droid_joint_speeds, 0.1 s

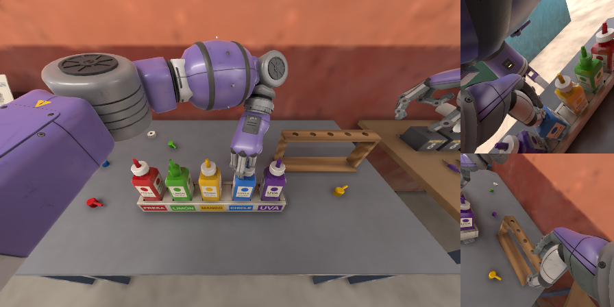R joints 137 83 -90 88 106 -75 -24, 489 -441 288, 0 0 -100, 87 49 0, 46, tips 15 16 124, 24 77 125, 6 77 125, -10 40 66. L joints 123 1 -96 66 126 -113 -130, 434 -28 183, -3 0 -100, 95 -33 -3, 7, tips 22 -38 122, 22 -54 123, 6 -66 126, -10 -43 56. Torso joints 405. Base. Head 0 45. Camera 177 0 487, 71 0 -71, 0 -100 0

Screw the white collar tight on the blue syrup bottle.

[0.00, 0.00, 0.00, -0.01, 0.00, 0.00, -0.01, 0.52, 0.000, 0.000, 0.000, 0.000, 0.000, 0.000, 0.000, 0.000, 0.000, 0.000, 0.000, 0.000, 0.00, -0.01, 0.00, -0.02, 0.00, -0.01, -0.01, 0.68, 0.000, 0.095, 0.003, 0.000, -0.068, 0.005, 0.000, -0.070, 0.000, 0.000, 0.023, 0.014, 0.000, 0.000, 0.000, 0.00, 0.00, 0.00]
